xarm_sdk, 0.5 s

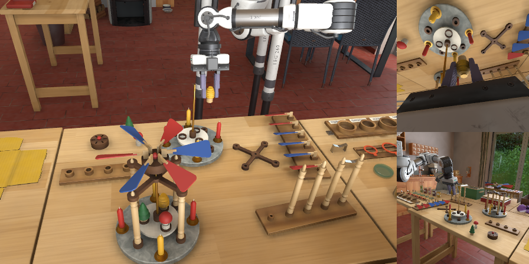R 557 -138 192, 34 6 -94, -17 98 0, 29. Base. Camera 1451 -190 703, -80 2 -59, -1 100 5
arm.set_servo_cartesian([556.7, -137.5, 192.0, 179.9, 20.5, -170.1])
arm.set_gripper_position(220)
base.move(0.0, 0.0, 0.0)

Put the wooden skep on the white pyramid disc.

arm.set_servo_cartesian([547.6, -169.6, 110.1, 179.5, 20.3, -174.2])
arm.set_gripper_position(178)
